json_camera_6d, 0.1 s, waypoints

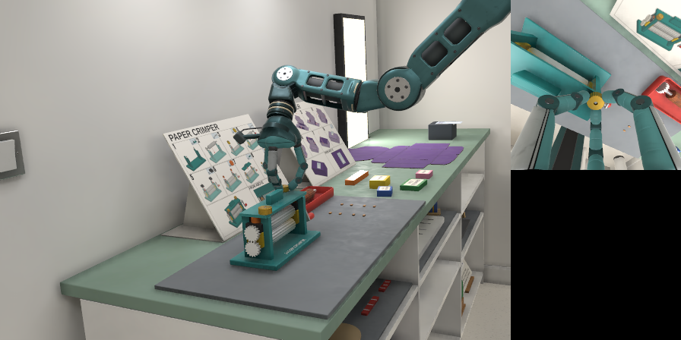R 63 35 1254, 8 98 19, 43 -21 88, 22, tips 0 -20 151, 17 10 151, -16 9 151. Base. Camera 1277, -7 -98 -19
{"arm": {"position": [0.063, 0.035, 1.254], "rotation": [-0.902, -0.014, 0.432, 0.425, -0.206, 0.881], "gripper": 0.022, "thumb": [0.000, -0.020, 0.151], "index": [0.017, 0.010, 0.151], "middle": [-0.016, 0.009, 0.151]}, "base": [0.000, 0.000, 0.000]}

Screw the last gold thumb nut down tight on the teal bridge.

{"arm": {"position": [0.063, 0.035, 1.253], "rotation": [-0.419, -0.144, 0.896, 0.904, -0.153, 0.398], "gripper": 0.008, "thumb": [0.000, -0.012, 0.148], "index": [0.006, 0.003, 0.146], "middle": [-0.005, 0.003, 0.146]}, "base": [0.000, 0.000, 0.000]}
